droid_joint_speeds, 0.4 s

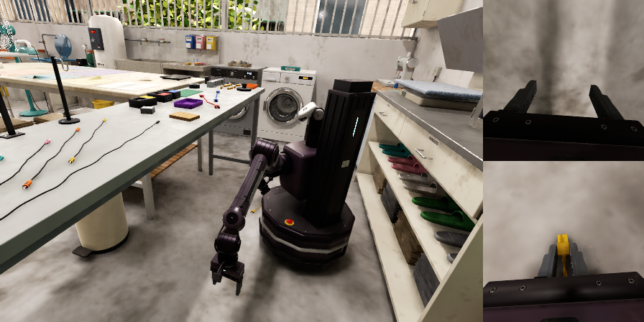R joints 71 -18 -135 47 -83 -10 61, 471 -96 16, 17 -62 -77, -96 -27 0, 19. L joints 42 147 -139 80 -10 48 -9, -271 629 265, 0 0 -100, 79 61 0, 84. Torso joints 25. Camera -799 895 1051, 79 -44 -43, -46 -88 6

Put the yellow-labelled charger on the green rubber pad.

[0.48, 0.09, 0.00, 0.72, -0.03, 0.13, 0.19, 1.00, 0.00, 0.00, 0.00, 0.00, 0.00, 0.00, 0.00, 0.24, 0.001]
